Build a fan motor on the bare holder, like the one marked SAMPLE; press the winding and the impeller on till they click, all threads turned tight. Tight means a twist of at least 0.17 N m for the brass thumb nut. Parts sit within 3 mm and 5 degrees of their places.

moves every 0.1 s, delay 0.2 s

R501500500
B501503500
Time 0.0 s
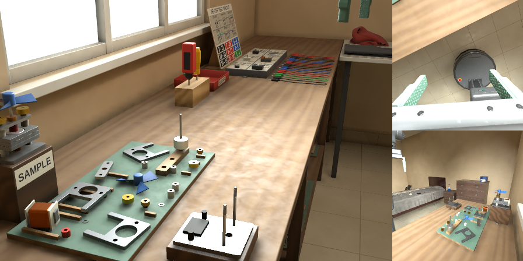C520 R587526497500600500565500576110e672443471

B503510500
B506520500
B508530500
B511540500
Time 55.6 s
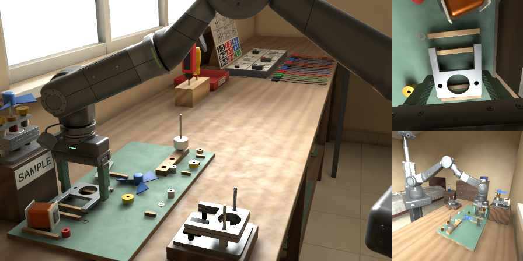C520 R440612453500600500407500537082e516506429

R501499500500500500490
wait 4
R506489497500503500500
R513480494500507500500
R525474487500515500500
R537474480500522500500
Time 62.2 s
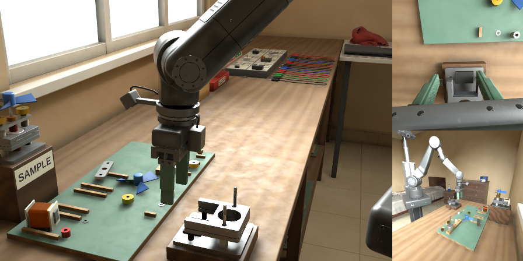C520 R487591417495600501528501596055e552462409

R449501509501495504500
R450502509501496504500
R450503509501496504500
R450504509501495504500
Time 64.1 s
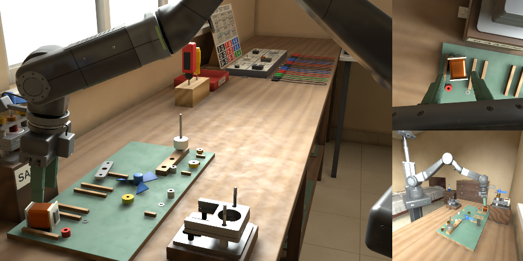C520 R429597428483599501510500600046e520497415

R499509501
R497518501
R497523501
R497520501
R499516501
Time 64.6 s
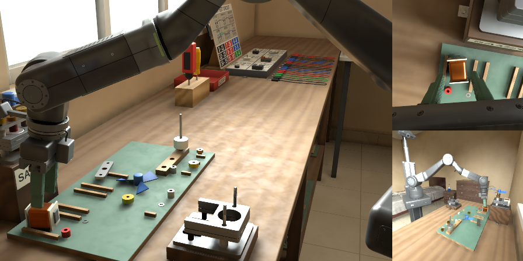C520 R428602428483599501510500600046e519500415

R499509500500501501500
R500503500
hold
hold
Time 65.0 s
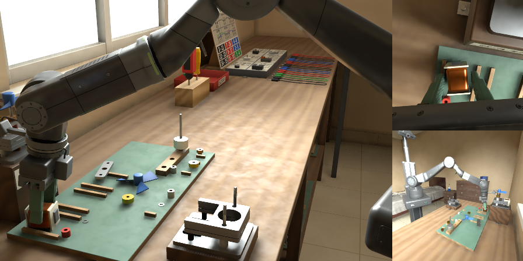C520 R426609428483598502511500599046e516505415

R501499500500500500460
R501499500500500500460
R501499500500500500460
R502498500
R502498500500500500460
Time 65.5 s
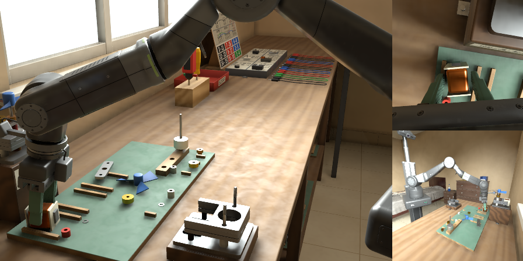C520 R426609428483598502511500599046e516505415

hold
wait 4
R504487500500498500500
R510475499500495500500
R525468497500488500500
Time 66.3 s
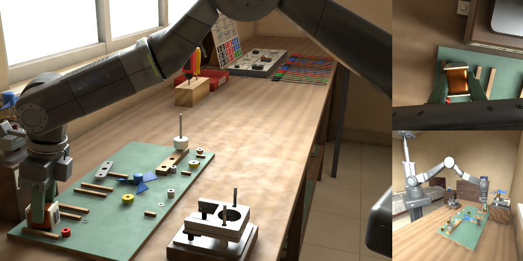C520 R427609428483598502511500599034e516505415

R540469494500480500500
R549472493500475500500
R553478493500473500500
R554483493500472500500
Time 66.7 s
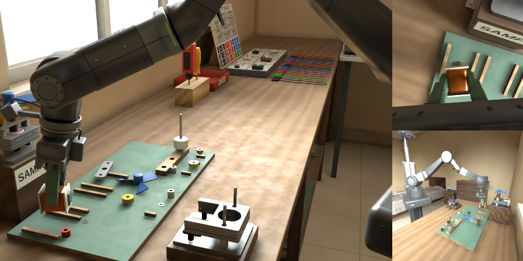C520 R436598427482598499493500600034e524490415

R554485492500472500500
R555487492500472499500
R556488492500472499500
R556491493500472500500
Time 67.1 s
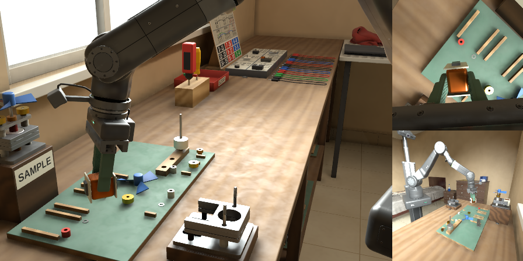C520 R459590423484598492453500588034e539473415

R556493493500471500500
R556497493500471499500
R553501493500473499500
R537507496500481500500
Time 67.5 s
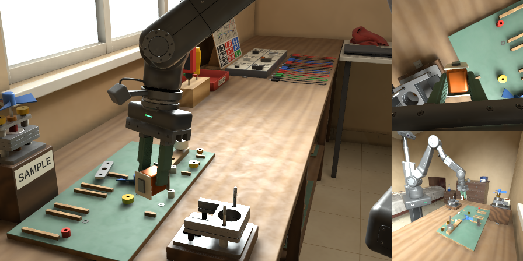C520 R483587420489598486421500561034e552461415

R520510498500491500500
R507507499500497499500
R502502500
hold
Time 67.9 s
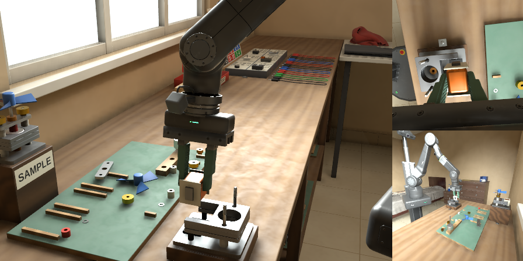C520 R499589417493598484407500536034e558458415

hold
R501502500
R501505499
R501505500
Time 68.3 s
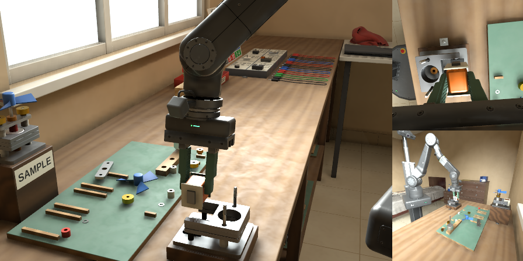C520 R499590417494598484407500536034e557458415

R501503500
R502505500
R502506500
R501504500
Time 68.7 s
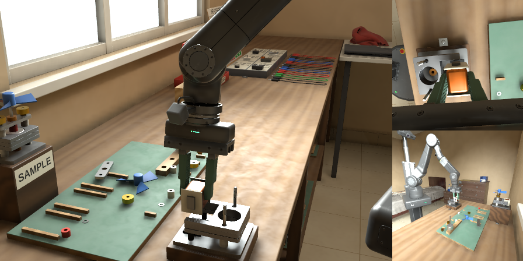C520 R499593417494598484407500536034e555459415

hold
hold
hold
R501509501
R501519501
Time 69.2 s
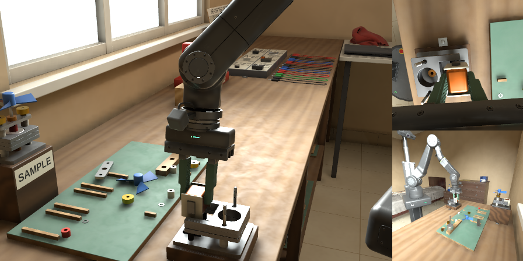C520 R499595417494598484407500536034e554460414

R501516500
R501508500
R502506500
R501508500500500501500
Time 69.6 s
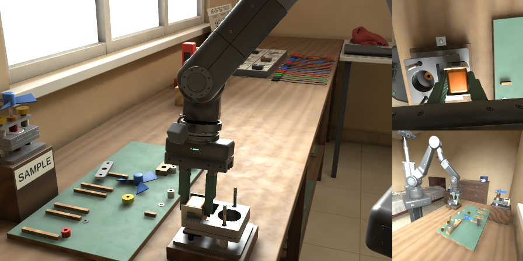C520 R499601417494598484407501536034e549464414

R501510500
R501513500
R501513500
hold
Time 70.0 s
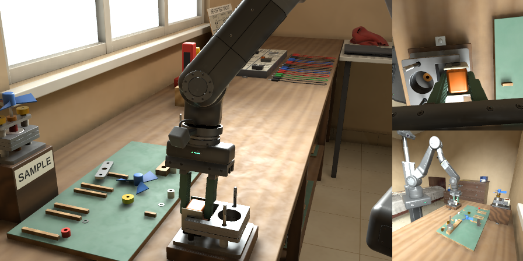C520 R499602417493598483406500535034e548464414

hold
hold
R501505500
R501500500
R501497500
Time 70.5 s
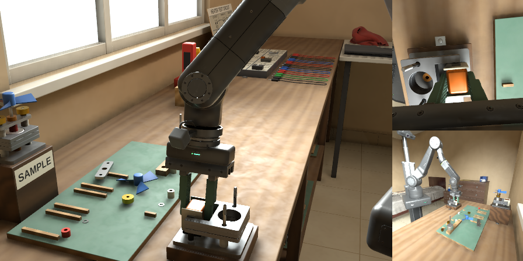C520 R499603417493598483406500535034e548465414

R501496500
hold
hold
hold
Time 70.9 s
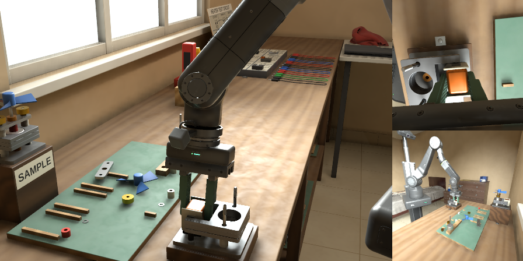C520 R499603417493598483406500535034e548465414

R501498501
R501499501
R501500500
hold
hold
R501501500501501500510
R501501500501501500508
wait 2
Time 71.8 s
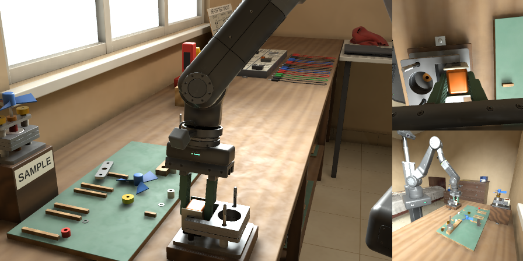C520 R499603417493598483406500535034e548465414

R502500501500500500500
R502499501
hold
hold
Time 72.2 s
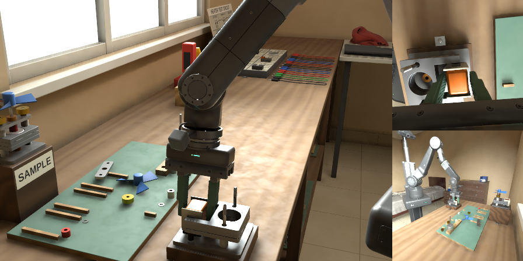C520 R499603417494598484406500535042e548465414

R501487500
R501474502500501500500
R500465512500508500500
R498463523499516499480
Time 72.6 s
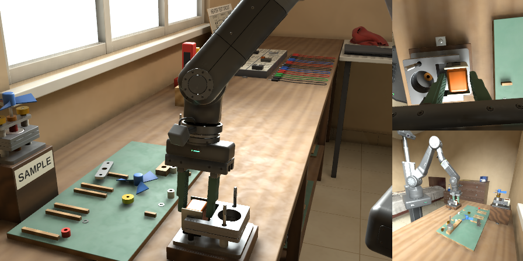C520 R499600417493598484407500536042e549464414

R496468536498524498500
R495476544498530498500
R494483548499533498500
R494487549499534498500
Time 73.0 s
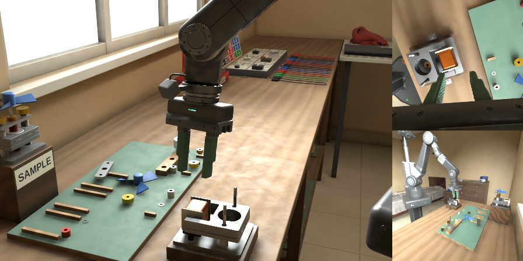C520 R497585429491598484420502560042e559457419

R494490549499534498500
R495492549499534497500
R495493549499534496500
R496495549499534496500
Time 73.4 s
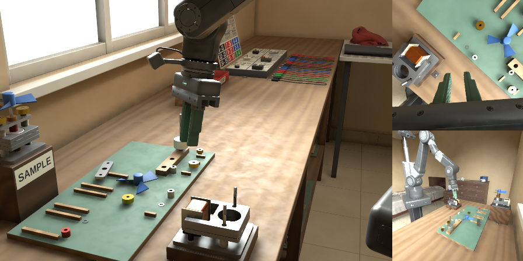C520 R495580450487598487460506592022e562456428

R496496549500533496500
R496497549500533496500
R496498549500534496500
R496499549501534496500
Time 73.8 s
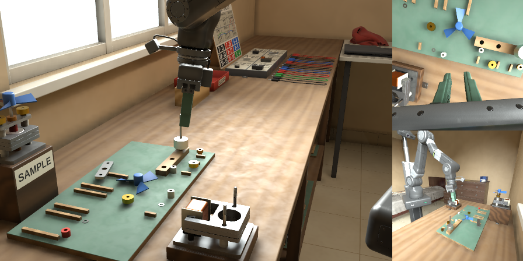C520 R493578472488599492511509599022e559459437

R496501549501533495500
R496502548500533495500
R496505549500533494500
R497507546501532494500
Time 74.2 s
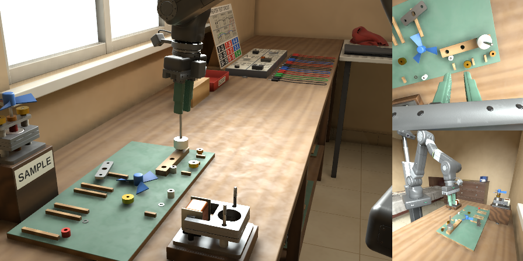C520 R491578494493600498558506581022e555464447

R499509533501523496500
R500509518501513498500
R500506507501506499500
hold
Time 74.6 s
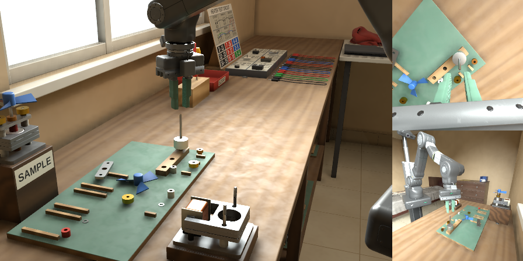C520 R490582511500600499586501552022e548473457

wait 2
R501499500
R501501500
R501510500
R501521499
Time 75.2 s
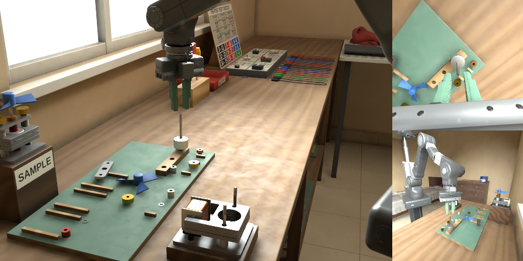C520 R489583512500600500587500549022e547475458

R501526500
R501525500
R502525500
R502524500
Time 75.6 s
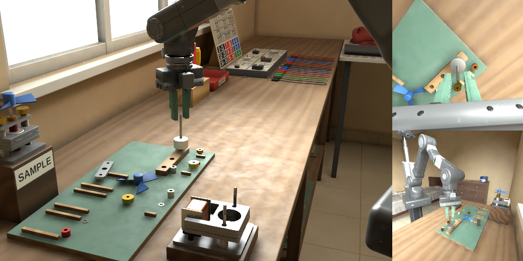C520 R489591512500600500587500549022e545478460

R501518500
R501510499
hold
R501500500
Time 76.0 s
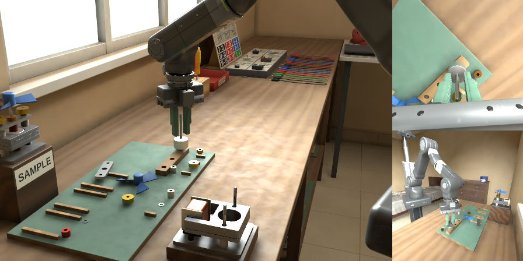C520 R490601512500600500587500549022e541483462

hold
R501499500500500501479
hold
R501499499500500500500
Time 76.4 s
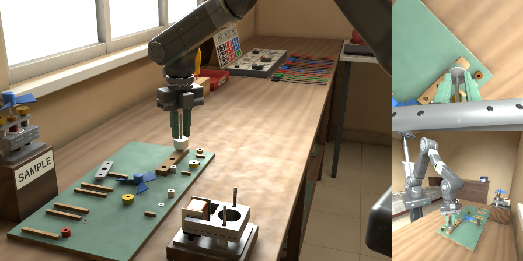C520 R490602512500600500587500549022e541484462

hold
hold
hold
hold
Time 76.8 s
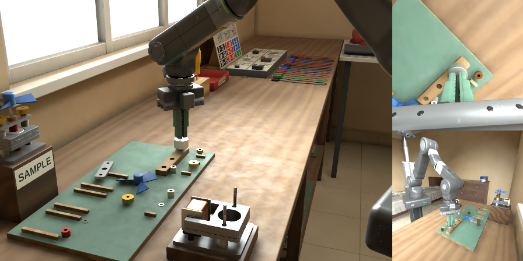C520 R490602512500600500587500549006e541484462

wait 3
R500500500
hold
hold
R500488499
R501476496
R506471481500496500500
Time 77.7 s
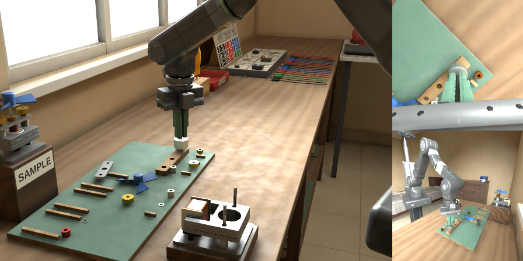C520 R490602512500600500587500549006e541484462

R510473464500492500500
R512477453500491500500
R513481451500491500500
R513483451500490500500
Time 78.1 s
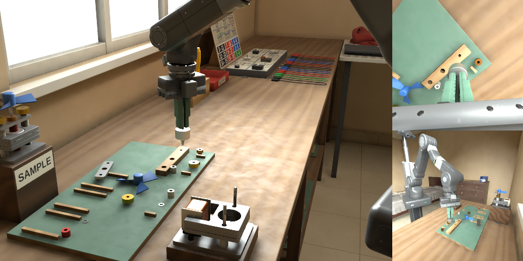C520 R491592504500600500584500554006e546475456

R513483451500490500500
R514484451500490500500
R513485451499490500500
R513486451499490500500
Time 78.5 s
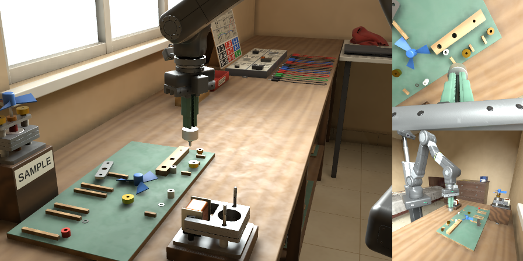C520 R496584482500600501575500566006e553464442

R513486450500490500500
R514486450500490500500
R514487450499490500500
R513487451499490499500
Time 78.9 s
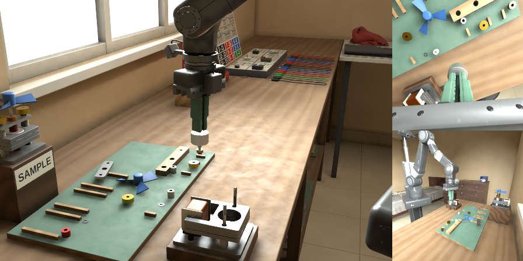C520 R501579461499600501565500576006e562456430

R513488450500490499500
R513489450500490500500
R514489450499490500500
R514491450499490500500
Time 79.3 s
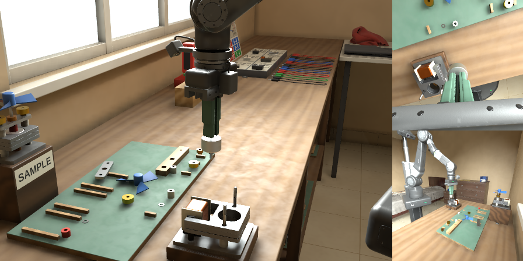C520 R507573439500600501552499585006e571451420

R512497452499490500500
R509515465499493500500
R505532481499496500500
R502532493
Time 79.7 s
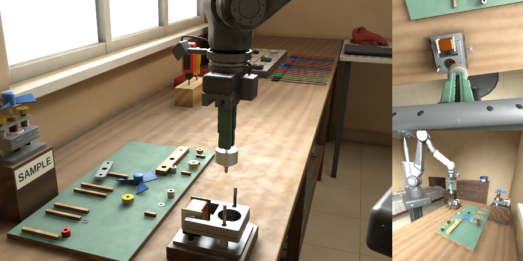C520 R512571417500600500538500592006e579448412

R500521499500500500500
R501510501
hold
hold
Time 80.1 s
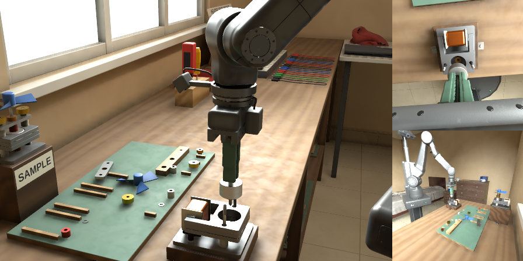C520 R513583412500600500535500594006e571451408

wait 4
R501499501
hold
hold
R501506501
R501513501
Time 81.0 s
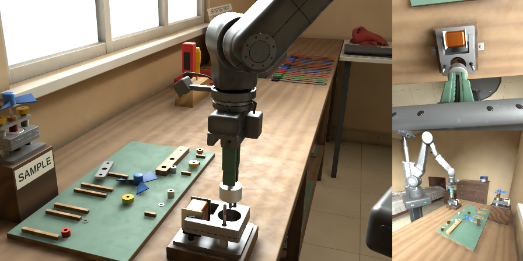C520 R513584412500600500535500594006e570452408

R500516501
R501515501
R501512501
R501508500
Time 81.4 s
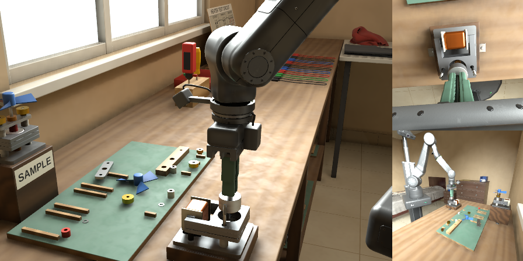C520 R513589412500600500535500594006e566454407

R501504500
R501503500
R501503501
R501503501
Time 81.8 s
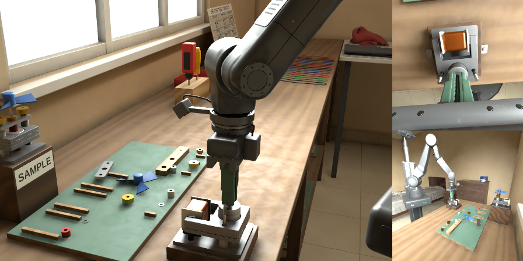C520 R513593412500600500535500594006e562456407

R501504500
R501506500
R501504500
hold
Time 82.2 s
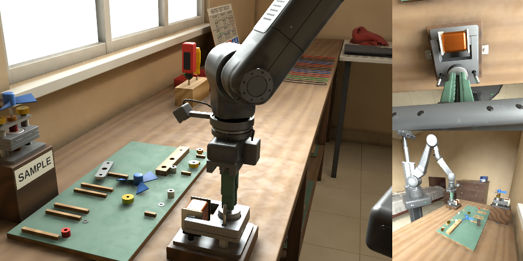C520 R513595412500600500535500594006e560457406

hold
R501502501
R501506501500500500512
R501505500
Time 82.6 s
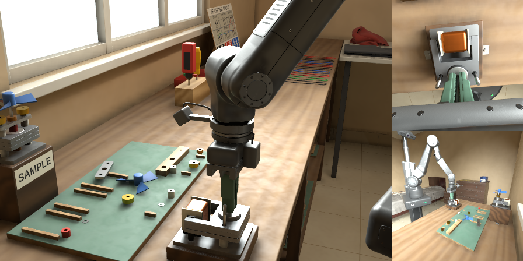C520 R513596412500600500535500594006e559458406

hold
hold
hold
hold
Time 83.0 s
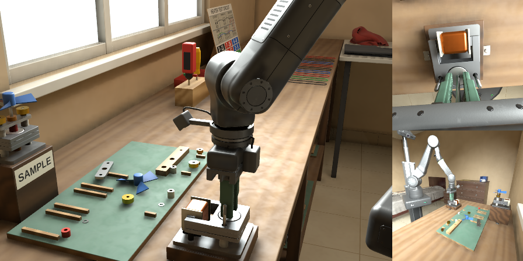C520 R513598412500600500535500594018e558459406

R501488501
R501474501
R501461500
R498457500500499500500
R483470502500496500500
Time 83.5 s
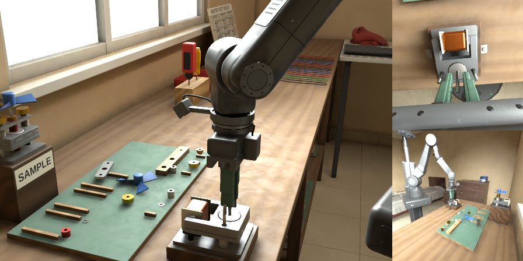C520 R513591412500600500535500594018e562456407

R466488504500492500508
R455502505500489500500
R452509506500488500500
R453512506500488500500
